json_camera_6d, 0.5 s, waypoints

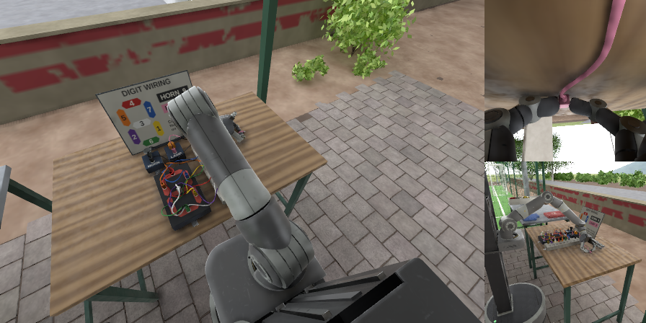R -8 -165 1066, 61 14 78, -40 -79 46, 11, tips 0 -20 158, 30 125 156, 0 15 161, -30 122 159. Base. Head -26 53. Camera 1558, 0 -60 -80
{"arm": {"position": [-0.008, -0.165, 1.066], "rotation": [-0.679, 0.595, 0.430, -0.401, -0.791, 0.462], "gripper": 0.011, "thumb": [0.000, -0.020, 0.158], "index": [0.030, 0.125, 0.156], "middle": [0.000, 0.015, 0.161], "ring": [-0.030, 0.122, 0.159]}, "base": [0.000, 0.000, 0.000], "head": [-0.450, 0.921]}

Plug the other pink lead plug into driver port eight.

{"arm": {"position": [-0.008, -0.164, 1.067], "rotation": [-0.678, 0.597, 0.429, -0.402, -0.789, 0.464], "gripper": 0.000, "thumb": [0.000, 0.004, 0.142], "index": [0.030, 0.118, 0.162], "middle": [0.000, -0.021, 0.132], "ring": [-0.030, 0.113, 0.167]}, "base": [0.000, 0.000, 0.000], "head": [-0.450, 0.921]}
